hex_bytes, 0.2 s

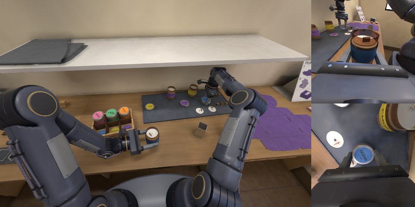R 373 589 598, 0 100 0, 15 0 99, 66. L -11 531 266, 95 14 28, 28 0 -96, 65. Base. Head -8 46. Camera 635, 0 73 69, 100 0 0

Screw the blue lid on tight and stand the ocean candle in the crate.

95368374B7F97FE61F7C88008008008008008007E6800800800800800
